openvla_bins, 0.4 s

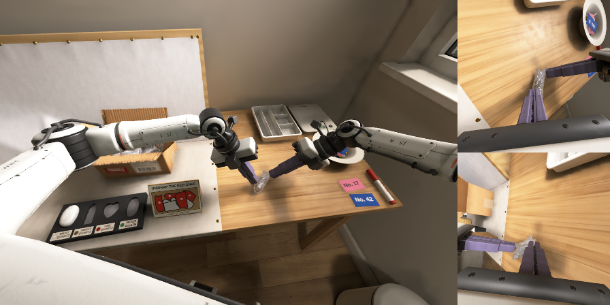R 162 75 605, -67 49 56, 74 39 55, 5. L 83 90 574, 48 63 61, 87 -23 -44, 1. Base. Head 15 48. Camera 529, 0 -67 -74

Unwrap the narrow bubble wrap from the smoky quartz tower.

130 128 128 128 128 128 0 126 128 127 128 128 128 2 128 128 128 128 128
